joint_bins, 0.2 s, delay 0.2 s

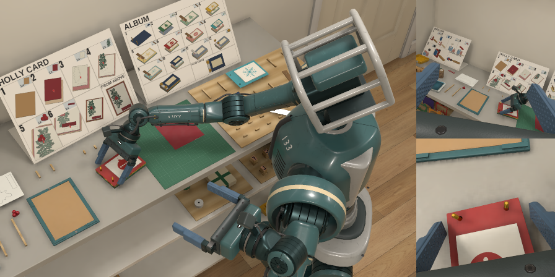R joints 52 3 -31 46 -127 62 -46, 661 -28 846, 34 56 -76, 85 -52 0, 104. L joints 8 60 78 138 -76 87 18, 272 359 1326, 93 -35 -7, -35 -94 1, 110. Torso joints 413. Base. Camera 100 991 2287, 15 -64 -75, -97 -24 1

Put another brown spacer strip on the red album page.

113 147 130 172 129 142 145 241 128 128 128 128 128 128 128 255 128 128 128 128
